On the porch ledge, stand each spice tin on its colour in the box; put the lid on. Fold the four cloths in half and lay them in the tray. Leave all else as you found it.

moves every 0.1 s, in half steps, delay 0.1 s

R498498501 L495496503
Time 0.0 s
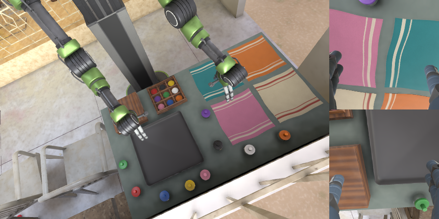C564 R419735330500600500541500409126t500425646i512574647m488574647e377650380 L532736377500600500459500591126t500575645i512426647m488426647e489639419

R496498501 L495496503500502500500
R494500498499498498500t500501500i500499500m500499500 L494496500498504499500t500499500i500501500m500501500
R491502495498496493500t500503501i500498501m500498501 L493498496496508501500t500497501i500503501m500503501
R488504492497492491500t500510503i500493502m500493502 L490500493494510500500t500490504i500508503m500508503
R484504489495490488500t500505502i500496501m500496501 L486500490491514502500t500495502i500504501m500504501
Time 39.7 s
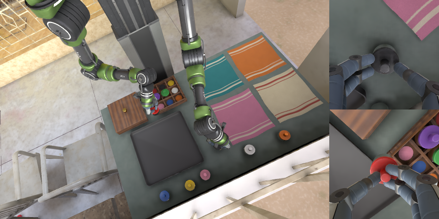C564 R437738358499600500529501596003t500488644i512511646m488505645e361692402 L520756306500600500588500453030t500524645i512477646m488477646e497691400

R483500620502458501500
R480500617502454501500
R477500612502452501500
R477500606502454501500i500488495m500494498
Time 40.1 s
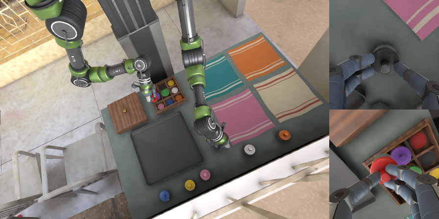C564 R434737377500600499508501600003t500488644i512511646m488505645e350688389 L520757306500600500588500453030t500524645i512477646m488477646e497691400

R480500596502456501500
R480504588502460501500
R483510570502468501500
R488520555502476501500
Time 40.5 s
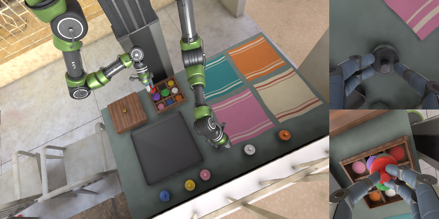C564 R431738392500600499484501599003t500488644i512511646m488505646e352686371 L520757306500600500588500453030t500524645i512477646m488477646e497691400

R492530535502484501500
R496536522
R498536512
R498532506
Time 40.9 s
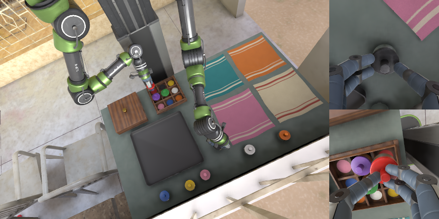C564 R429742399500600500473500596003t500488644i512511646m488505646e356686364 L520757306500600500588500453030t500524645i512477646m488477646e497691400

Rt500506498i500490496m500497499
hold
R499504502
hold
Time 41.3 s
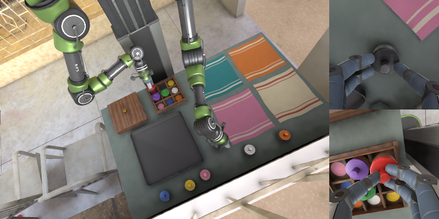C564 R429746399500600500472500596004t500487645i512511646m488505646e356687364 L520757306500600500588500453030t500524645i512477646m488477646e497691400

hold
hold
hold
R499502502
R499506504 L499496502t500496500i500504500m500504500
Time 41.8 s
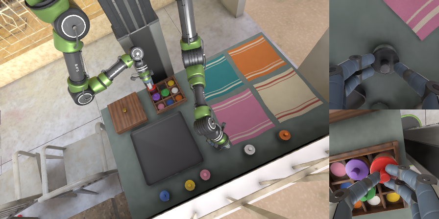C564 R429746399499600500473500596004t500487645i512511646m488506646e356686364 L520757306500600500588500453030t500524645i512477646m488477646e497691400

R497510503498500499500
R497512503 Lm500504500
R499512502 Lt500496500i500504500m500504500
R499514502 Lm500504501
